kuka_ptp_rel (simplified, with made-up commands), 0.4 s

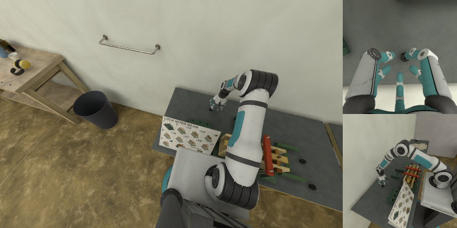R joints 1 58 82 0 39 -33, 669 -6 98, 0 0 -100, 85 53 0, 48, tips 0 -32 147, 31 -10 147, 19 26 147, -19 26 147, -30 -10 147. Torso joints 820. Base. Camera 8 206 949, 48 14 -86, 29 -96 0

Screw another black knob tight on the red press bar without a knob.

PTP_REL {A1 -1.48, A2 7.54, A3 -7.90, A4 -0.14, A5 0.46, A6 -8.94}
GRIP(48.6)
